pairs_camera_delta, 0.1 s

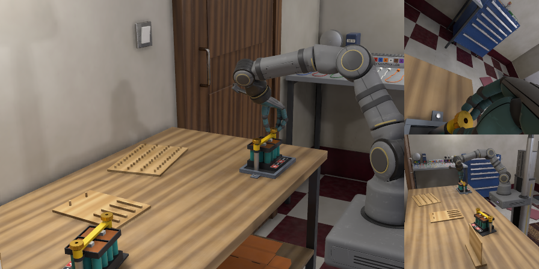R 221 -20 1581, 2 95 30, 91 -14 38, 21, tips 13 22 105, 20 57 106, 5 55 104. Base. Camera 573, -3 -95 -30

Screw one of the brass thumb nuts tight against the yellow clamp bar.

position x=+0 y=-1 z=+1 rotation rx=-0.6 ry=-21.9 rz=-7.0 grip=+3 thumb thumb_x=+0 thumb_y=-2 thumb_z=+0 index index_x=+0 index_y=+2 index_z=+0 middle middle_x=+0 middle_y=+2 middle_z=+0 | base forward=+0 left=+0 turn_left=+0.0
